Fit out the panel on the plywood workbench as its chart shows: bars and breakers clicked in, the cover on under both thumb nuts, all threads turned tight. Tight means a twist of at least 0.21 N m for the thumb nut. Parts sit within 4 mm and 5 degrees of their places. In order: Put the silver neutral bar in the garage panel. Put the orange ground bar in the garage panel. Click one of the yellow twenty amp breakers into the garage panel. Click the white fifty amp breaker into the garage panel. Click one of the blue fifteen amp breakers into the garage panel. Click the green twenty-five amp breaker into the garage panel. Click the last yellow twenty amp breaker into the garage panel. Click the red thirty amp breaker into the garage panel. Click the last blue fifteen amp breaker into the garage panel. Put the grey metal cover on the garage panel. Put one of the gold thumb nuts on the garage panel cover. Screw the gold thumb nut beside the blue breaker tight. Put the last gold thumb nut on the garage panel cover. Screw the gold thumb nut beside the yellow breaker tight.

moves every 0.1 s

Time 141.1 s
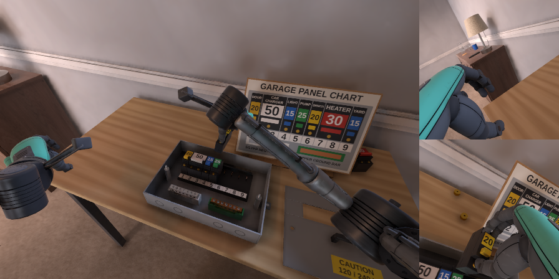C543 R511589351494599515542489590038t515518624i523571625m506571626r490542556l478542551e570582283 L401587328480584551570549448048t515485624i524422625m506422625r490460566l479461560e369539232

R505528468484491494500e508506492
R502538486491496497500
R501543496
R500536499t501529493r500501500
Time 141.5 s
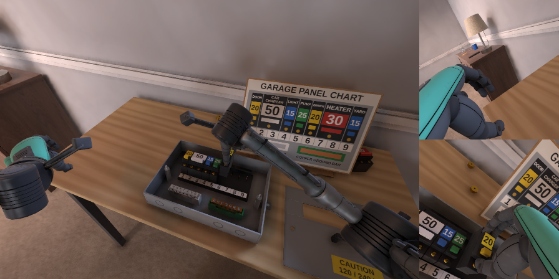C543 R512600342499600500534500594038t515518624i523571625m506571626r490542556l478542551e574586279 L401587328480584551570548448048t515485624i524422625m506422625r490460566l479461560e370538232

R500527499
R500517499
R500508500t502528493i499486497
hold
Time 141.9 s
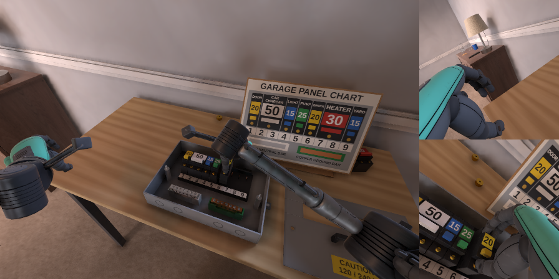C543 R512609342499600500534500594038t514517624i523570625m506570626r490543556l478542551e574588276 L401587328480584551570549448048t515485624i524422625m506422625r490460566l479461560e369538232

R500501500
Rt502527494i499487497m500487496
Rt502526494
Rt502525494i499488497m500488496
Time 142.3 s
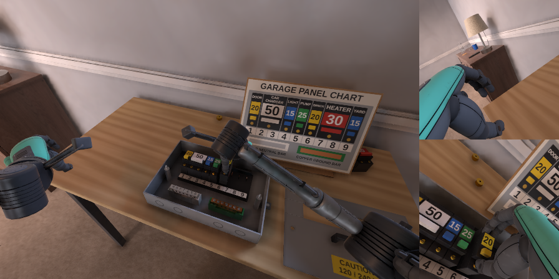C543 R512609342499600500534500594038t513517624i524570626m506571626r490543556l478542551e574588276 L401587328480584551570549448048t515485624i524422625m506422625r490460566l479461560e369538232

Rt502524495
R500500499
hold
Rt503526494
Rt503527493i498488497m499487495
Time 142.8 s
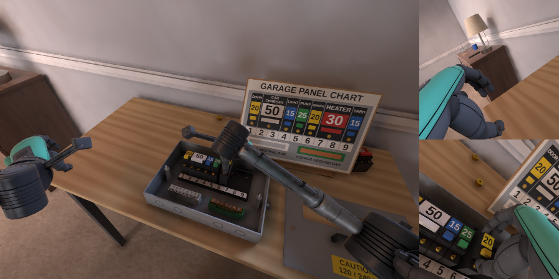C543 R512609342499600500534500594038t514517624i524570626m507571626r490543556l478542551e574588276 L401587328480584551570549448048t515485624i524422625m506422625r490460566l479461560e369538232

Rt503528493i498487497
Rt504530492i498486496m499486495
R498500501500501499500t504531492i498485496m499485495
R494500503499502498500
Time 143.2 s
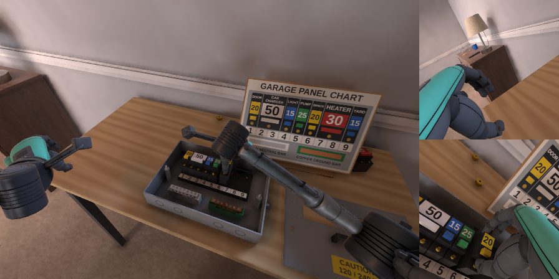C543 R512609342499600500534500594038t514517624i524570626m506570625r490543556l478542551e574588276 L401587328480584551570549448048t515485624i524422625m506422625r490460566l479461560e369538232

R494501503
R496504502t503529492i499486496m500486495
R500506501500501500500
R500508500t502528493m500487496
